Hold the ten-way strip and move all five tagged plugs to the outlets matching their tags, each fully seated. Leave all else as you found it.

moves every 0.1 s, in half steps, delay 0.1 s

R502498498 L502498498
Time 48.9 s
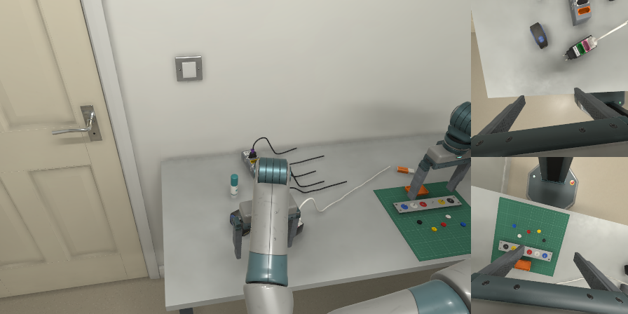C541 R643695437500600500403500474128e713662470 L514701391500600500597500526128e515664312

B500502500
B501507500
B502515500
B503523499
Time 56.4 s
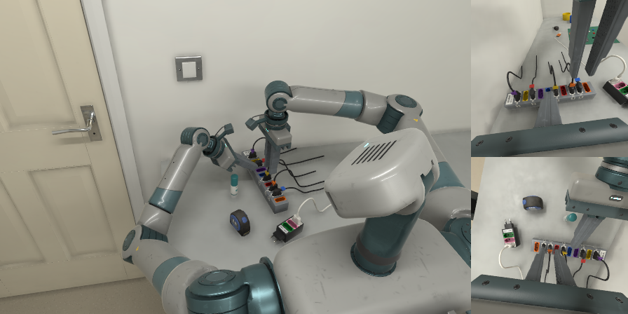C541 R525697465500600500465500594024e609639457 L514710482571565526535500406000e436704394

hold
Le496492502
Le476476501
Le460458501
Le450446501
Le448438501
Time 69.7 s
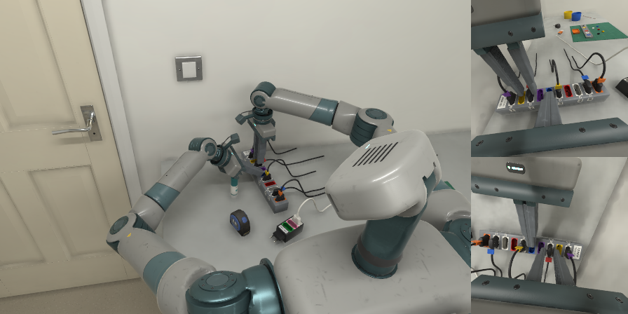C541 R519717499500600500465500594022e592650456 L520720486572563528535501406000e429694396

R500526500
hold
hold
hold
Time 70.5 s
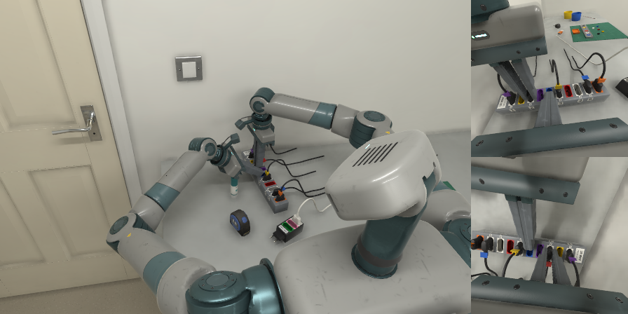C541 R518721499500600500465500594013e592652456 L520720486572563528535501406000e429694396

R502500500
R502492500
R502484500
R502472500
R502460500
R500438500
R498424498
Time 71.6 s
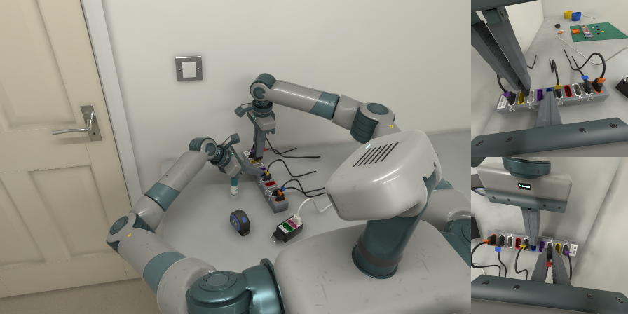C541 R517705497500600500465500594012e591642456 L520720485572563528535501406000e429694396

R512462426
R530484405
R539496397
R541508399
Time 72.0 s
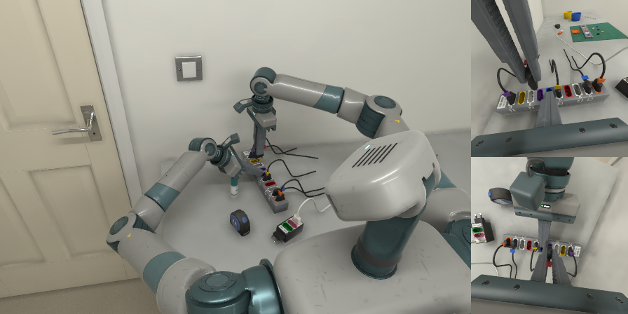C541 R517699488500600501465499594013e596640457 L520720485573563528535501406000e429694396

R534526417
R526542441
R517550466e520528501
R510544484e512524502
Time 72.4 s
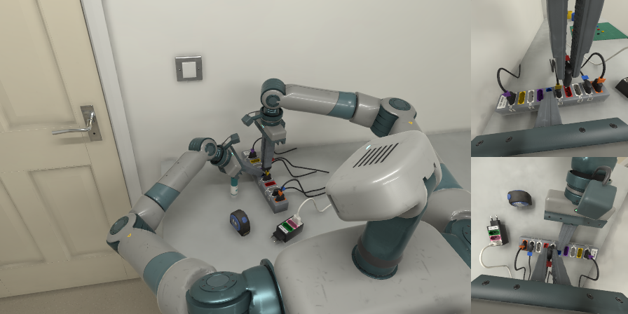C541 R523702474500600501465499594013e606642457 L520720485572563528535501406000e429694396

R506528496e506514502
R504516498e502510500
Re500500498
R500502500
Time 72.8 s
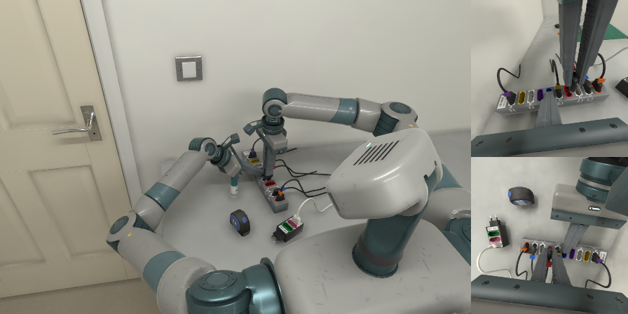C541 R524707472500600500465500594013e607645457 L520720486572563528535501406000e429694395

hold
hold
R510506506496500508500
R520512509494500518500
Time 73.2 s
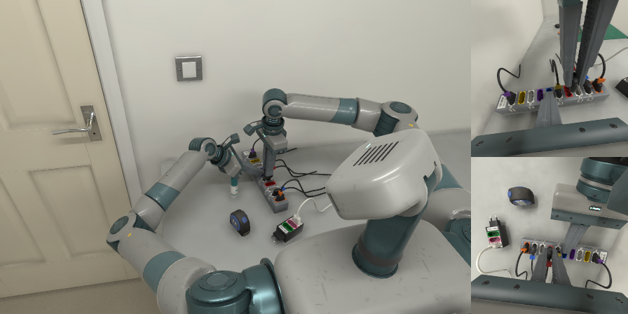C541 R524707472500600500465500594013e607644457 L520720486572563528535501406000e429694395

R524520511491500524500
R520524509491500528500
R512528504493500520500
R506530502
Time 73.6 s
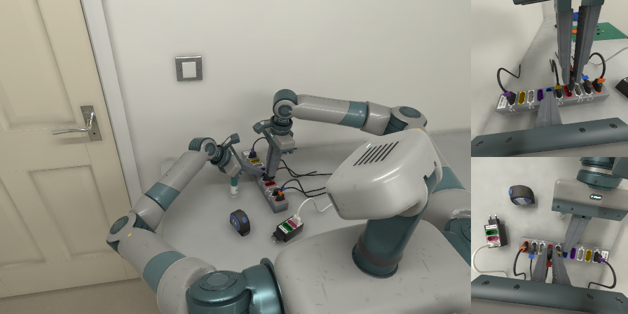C541 R527710473490599496465500594013e616649457 L520720486572563528535501406000e429694395

R502528502
R498524504
R498520504
R500518502
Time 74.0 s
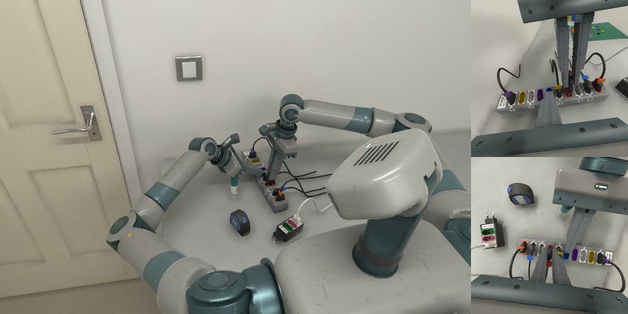C541 R527714474485599494465500594013e620653456 L520720486572563528535501406000e429694395

R500520502
R502524500
hold
R500512500
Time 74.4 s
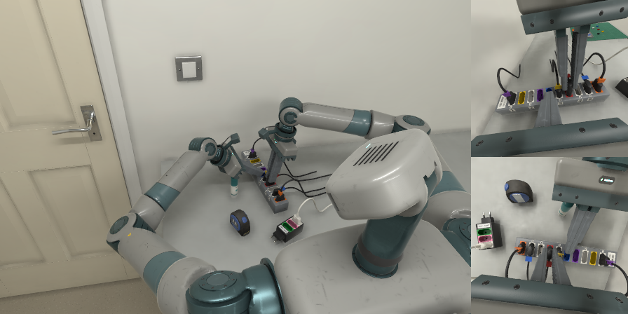C541 R527718474485599494465500594013e620655456 L520720486572563528535501406000e429694395

hold
hold
R500516500
R500526500
R500538500
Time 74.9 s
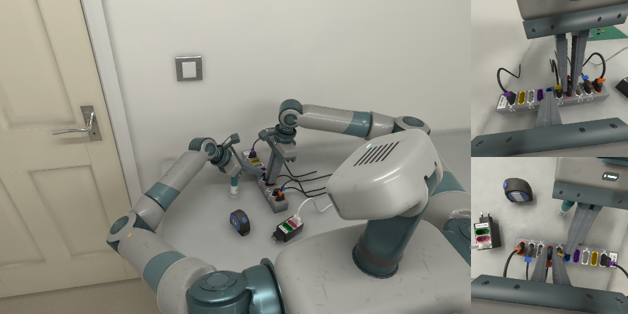C541 R527718474485599495465500594013e619656456 L520720486572563528535501406000e429694395

R500540500
R500536500
R500532500
hold
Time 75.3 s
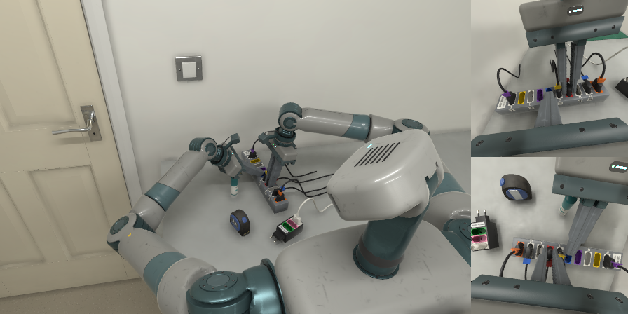C541 R527721474484599495465500594013e619658455 L520720485572563528535501406000e429694395

hold
R500512500
R502500498500500500510
R502498498500500500503
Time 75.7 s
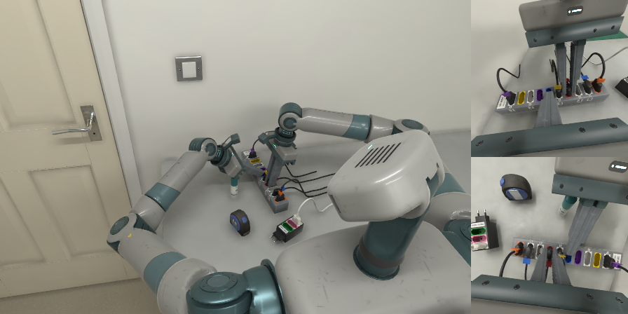C541 R527721474484599494465500594015e619658455 L520720485572563528535501406000e429694396

R500490502
R504472500
R504450498
R494430496
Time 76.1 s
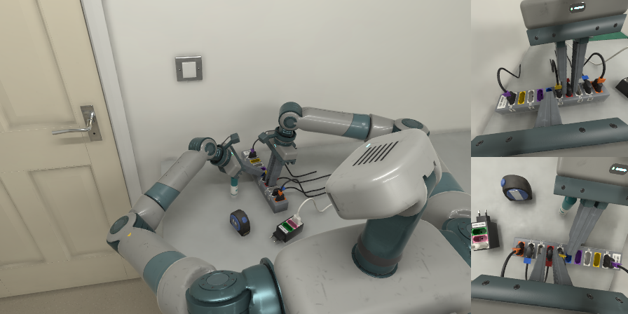C541 R527720474484599495465500594016e620657455 L520720486572563528535501406000e429694396

R478422493e476450507
R462430491500500496500
R454446495500500494510
R454470519502500492500
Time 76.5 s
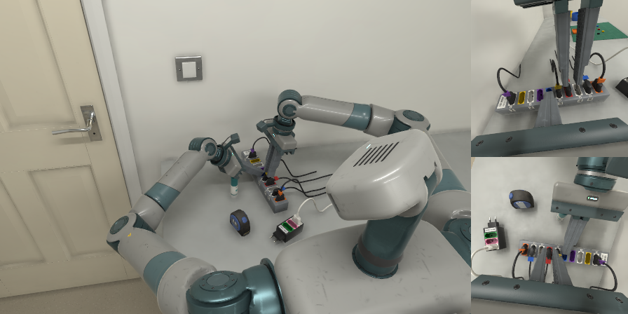C541 R524708473485599495465500594016e618651456 L520720486572563528535501406000e429694396

R459488549504500490500
R460500585504500490500
R459506611504500490500
R457508627504500492500
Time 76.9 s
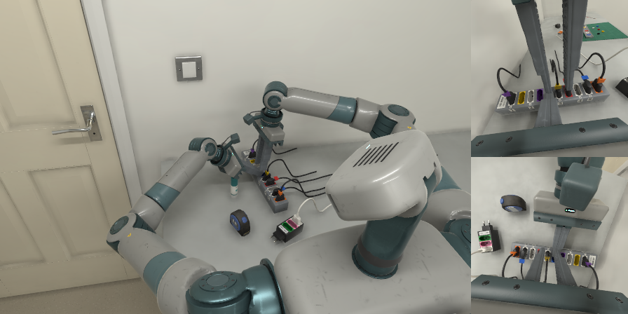C541 R517706481490599496465501594026e606647457 L520720486572563528535501406000e429694396

R459508631506500492500
R467512623506500492500
R477516611508500490500
R500528588508500490500
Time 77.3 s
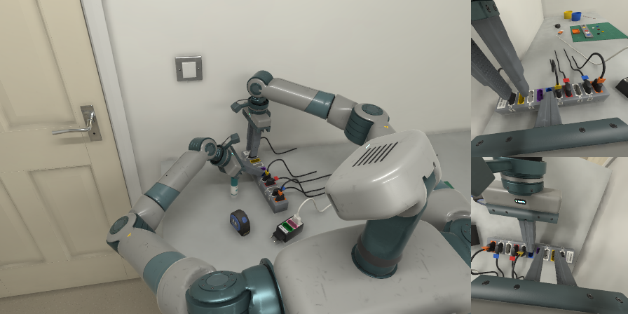C541 R511708502495600497465502594026e583645455 L520720486572563528535501406000e429694396

R526538565508500490500
R539542543
R541540529
R528526517
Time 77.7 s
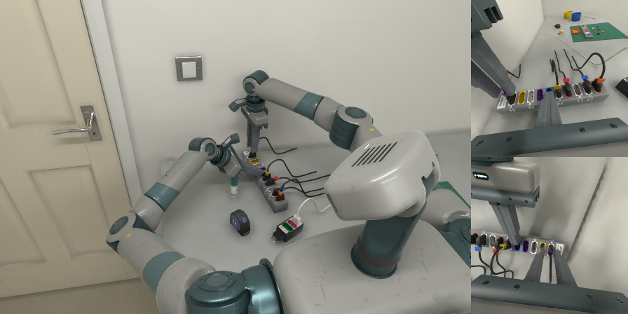C541 R514713510500600499465501594026e576647453 L520720486572563528535501406000e429694396

R516516508
hold
hold
hold
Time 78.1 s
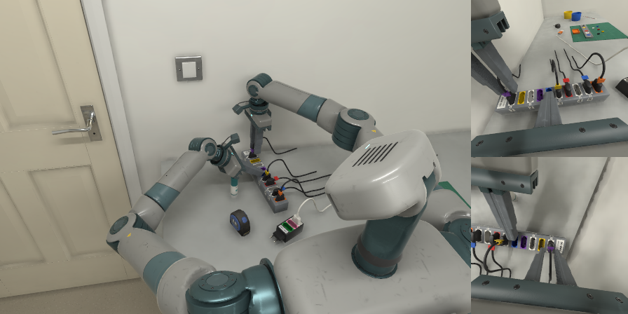C541 R516715512500600500465500594026e579649454 L520720486572563528535501406000e429694395

hold
R502512500e488500500
R502522500
R502532502
R502534500
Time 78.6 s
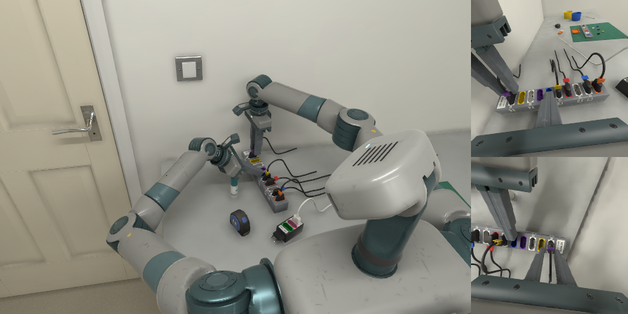C541 R516717512500600500465500594026e579649454 L520720486572563528535501406000e429694395

R502526500
hold
hold
hold
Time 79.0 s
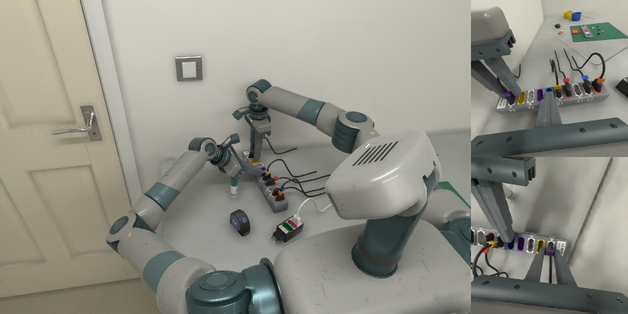C541 R516721512500600500465500594026e579651454 L520720486572563528535501406000e429694395

R502502500500500500474
hold
hold
hold
R502496500
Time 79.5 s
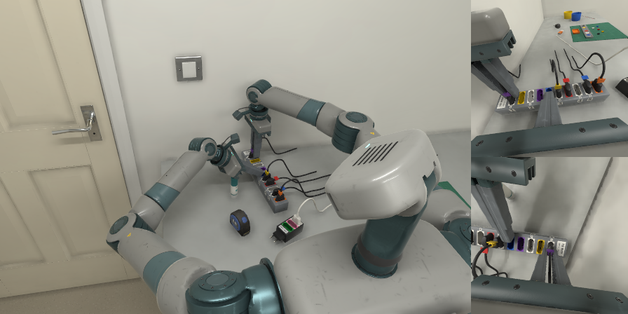C541 R516721512500600500465500594012e579651454 L520720486572563528535501406000e429694395

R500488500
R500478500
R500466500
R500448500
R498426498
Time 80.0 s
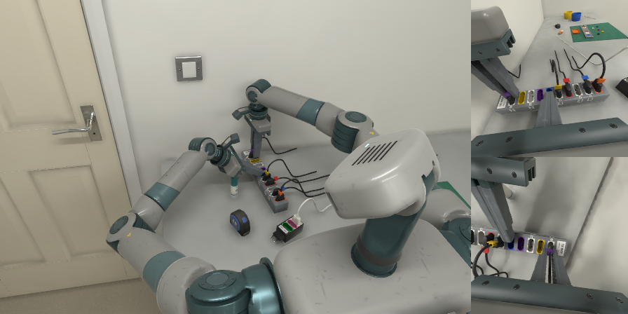C541 R516720512501600500465501594012e578650454 L520720486573563528535501406000e429694395

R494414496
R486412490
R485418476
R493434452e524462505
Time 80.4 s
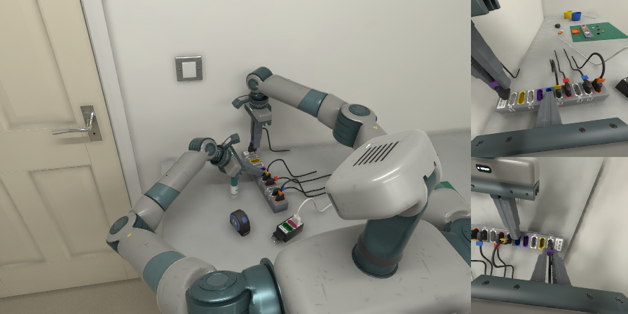C541 R515708512500600500465500594012e578644454 L520720485572563528535501406000e429694395

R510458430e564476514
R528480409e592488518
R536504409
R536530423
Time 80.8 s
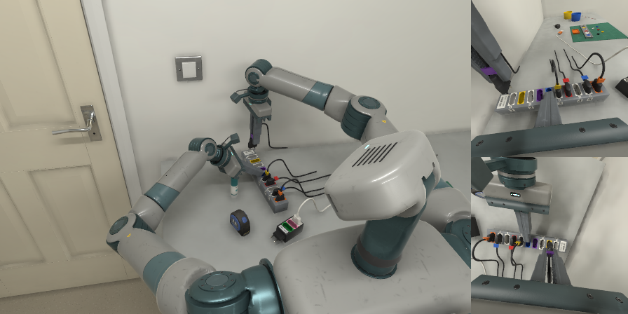C541 R515699503500600501465499594013e586639455 L520720486573563528535501406000e429694396

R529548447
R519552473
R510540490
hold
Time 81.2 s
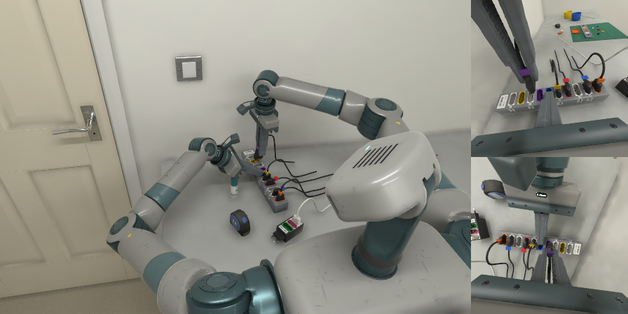C541 R520704493500600501465499594013e596642457 L520720486572563528535501406000e429695396

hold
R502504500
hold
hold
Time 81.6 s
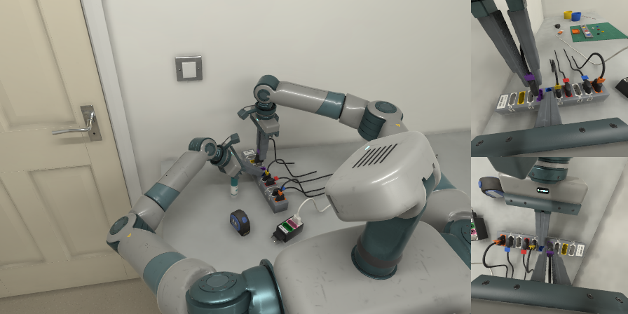C541 R520707492500600500465500594013e597644457 L520720486572563528535501406000e429695396

hold
L500514494
L500496494
L498492492
L498492490
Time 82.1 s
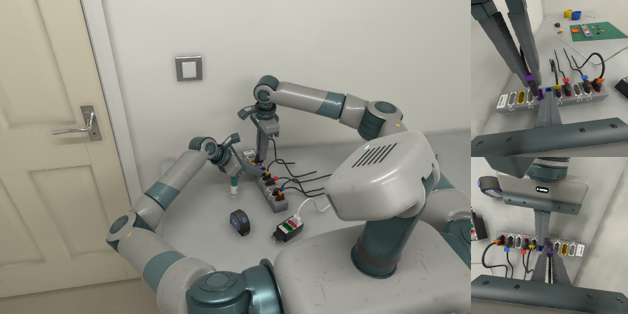C541 R520708493500600500465500594013e597644457 L520720485572564527535500406000e429694396

L498500490
L500510492
L500524494
L500530498
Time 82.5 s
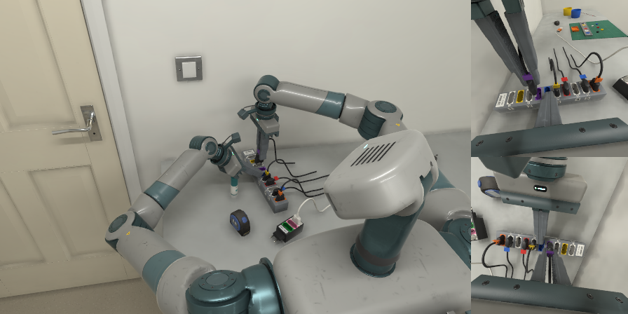C541 R520707493500600500465500594013e598644457 L520720484571566526535500406000e428693396

L500532498
L500534498
hold
hold
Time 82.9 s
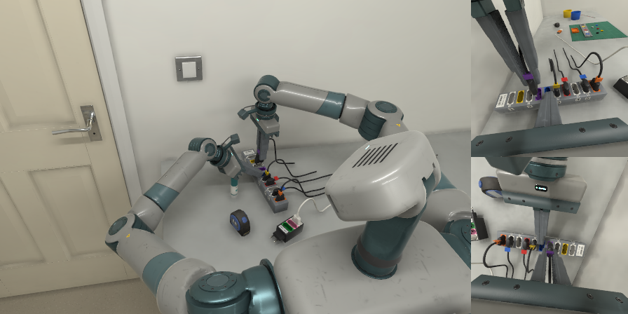C541 R520707492500600500465500594013e597644457 L520720484572564527535501406000e428694395

hold
hold
R508506502
R512512504
R514522506
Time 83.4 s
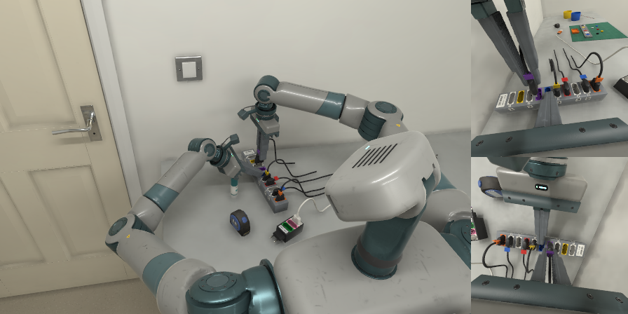C541 R520708492500600500465500594013e597644457 L520720485572563528535501406000e428695395

R512528506
R508532504
R506534502
R502532502
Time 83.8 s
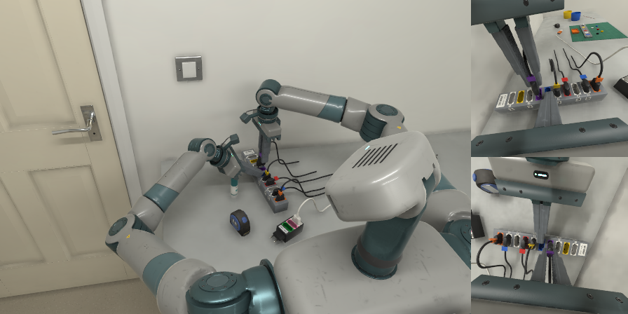C541 R522712493500600500465500594013e599647457 L520720485572563528535501406000e428695395

R502532500
R502532500
R502530500
R502522502
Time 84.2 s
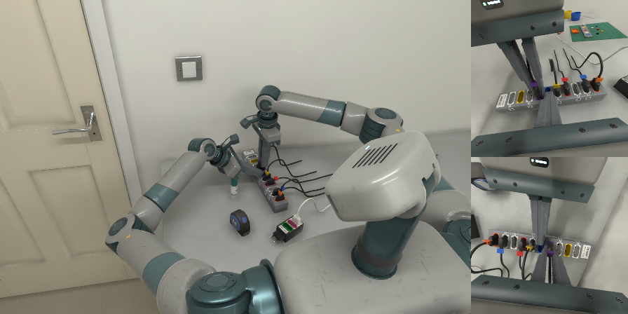C541 R522717493500600500465500594013e599650457 L520720485572563528535501406000e428695395

hold
R500506500
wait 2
R500514500
R500526500
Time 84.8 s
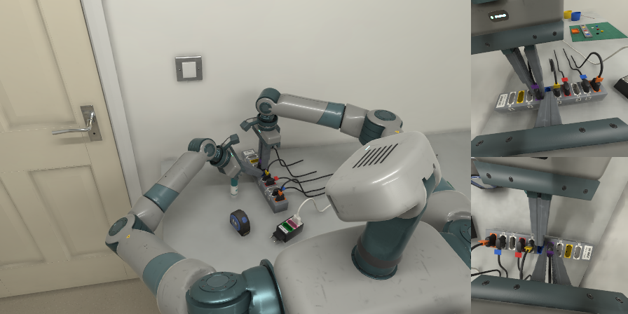C541 R522719493500600500465500594013e599651457 L520720485572563528535501406000e428695395

R500536500
R500540500
R500536500
hold
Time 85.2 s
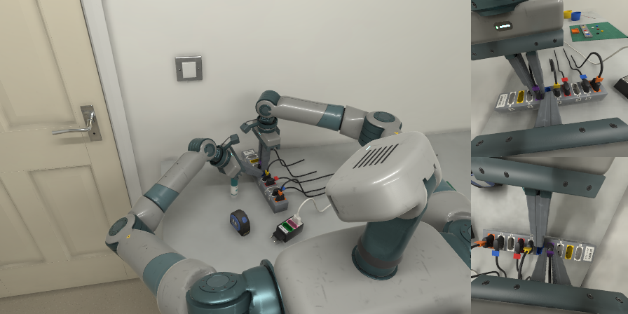C541 R522721493500600500465500594013e599653457 L520720485572563528535501406000e428695395

hold
hold
R500512500e496496500
R500498500500500498510
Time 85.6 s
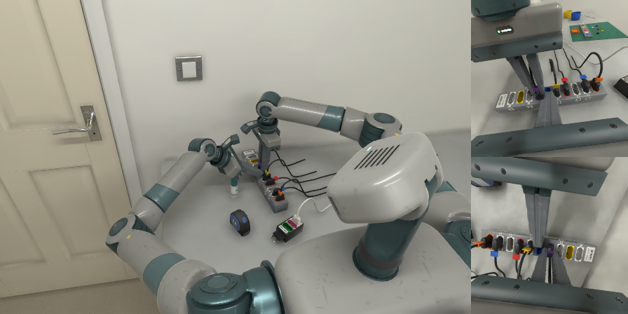C541 R522722493499600500465500594013e599653457 L520720484572563528535501406000e428695395

R500496500500500498508
hold
hold
R502492498
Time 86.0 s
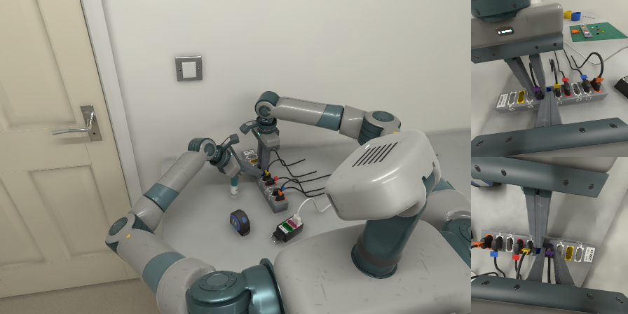C541 R522722493500600500465500594021e599652457 L520720485572563528535501406000e428695395

R502478500
R498458500
R488432496
R476418491
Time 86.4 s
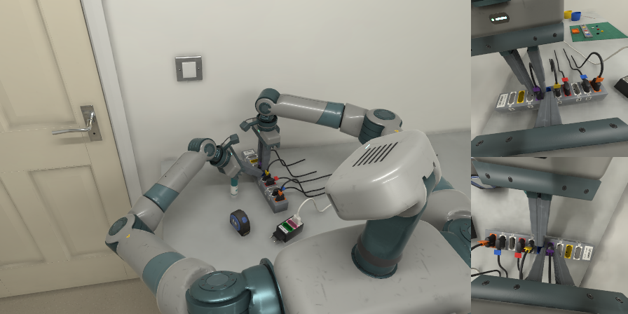C541 R522718493500600500465500594021e599651457 L520720485572563528535501406000e428695395

R464426485
R461444477500500500503
R477470465
R497492450
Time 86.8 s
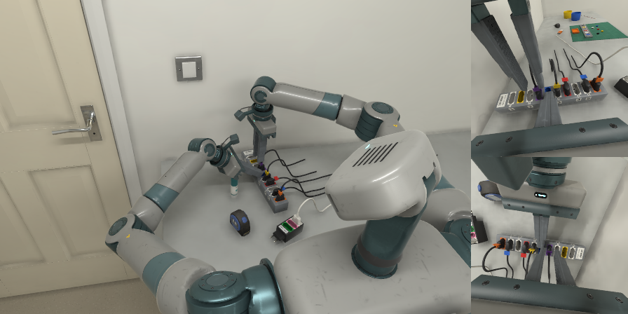C541 R517707491500600500465500594024e595645457 L520720485572563528535501406000e428695395

R520510439e542508503
R538522439e556512505
R551536459
R556546481
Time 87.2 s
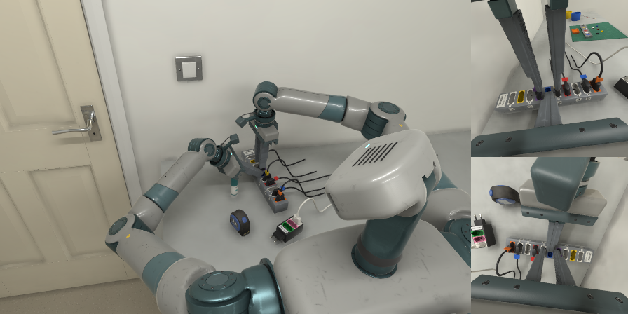C541 R519708482500600501465499594024e599645457 L520720485572563528535501406000e428694395

R550544499
R540536507
R524522505
hold
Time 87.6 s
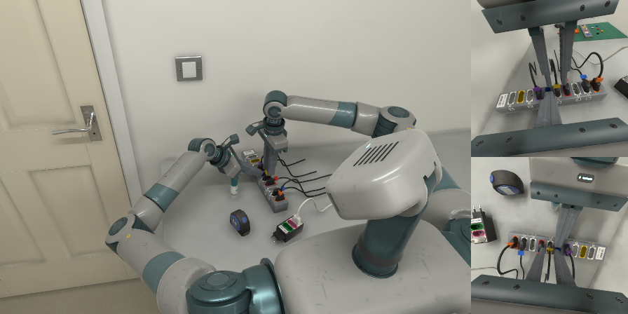C541 R527714481500600500465500594024e608648457 L520720485572563528535501406000e428694395

hold
hold
hold
R500504504500500500492
R500508506
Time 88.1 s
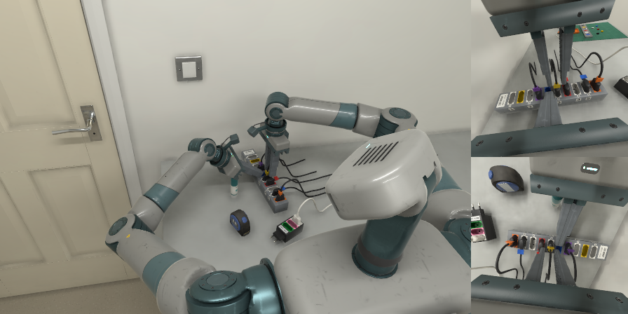C541 R528715481500600500465500594024e609649457 L520720485572563528535501406000e428694395

R500516506
R500522504
R500528500
R500530498
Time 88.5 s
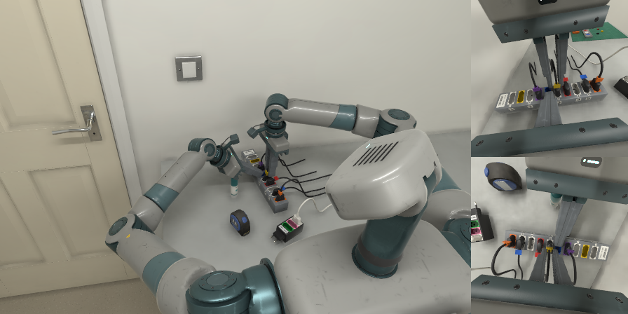C541 R528717482500600500465500594016e609650457 L520720485572563528535501406000e428694395

R502530498
hold
hold
hold
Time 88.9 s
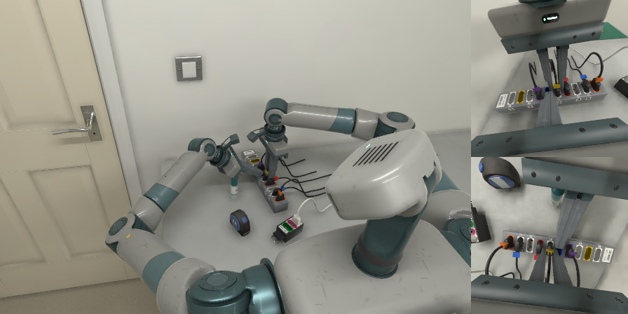C541 R528721482500600500465500594015e609653457 L520720485572563528535501406000e428694395

R502502500500500500485
hold
R500502500
hold
R500500500
R500494500
R500484500
R500474500
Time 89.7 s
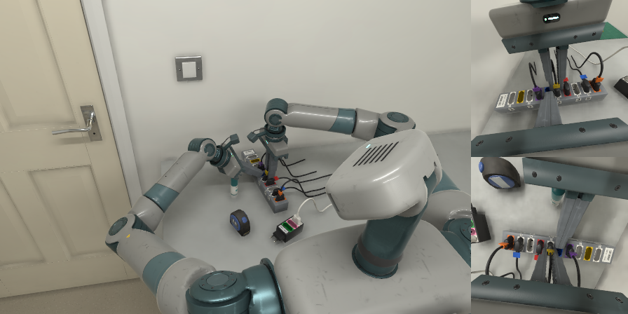C541 R528721482500600500465500594012e609653457 L520720485572563528535501406000e428694395

R500460500
R500440500
R498422500e494454502
R488414496e488446500
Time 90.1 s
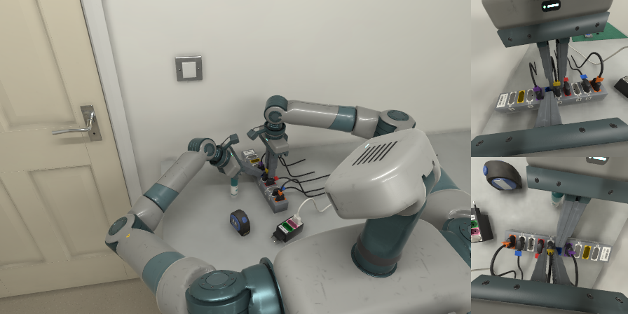C541 R528717482501600500465500594012e609650457 L520720485572563528535501406000e428694395

R480412497
R470422511
R465440531
R462464563
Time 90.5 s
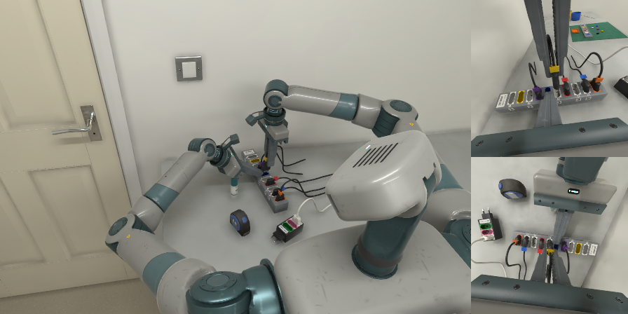C541 R525703482500600500465500594012e606642457 L520720485572563528535501406000e428695395

R458482587
R459496601
R463506601
R474526585
